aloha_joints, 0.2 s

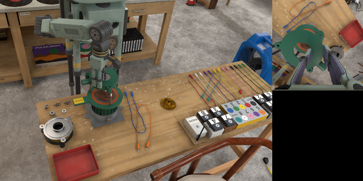R joints 83 112 -62 106 -59 109 -12, 591 -159 270, 0 0 -100, 71 -70 0, 34. Torso joints 613. Base. Camera 1357 -430 998, -62 38 -69, 41 90 13
[1.452, 1.962, -1.074, 1.848, -1.029, 1.896, -0.205, 0.28, 0.613, 0.000, 0.000, 0.000]

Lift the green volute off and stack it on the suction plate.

[1.457, 1.939, -1.096, 1.707, -1.107, 1.954, -0.370, 0.23, 0.613, 0.000, 0.000, 0.000]
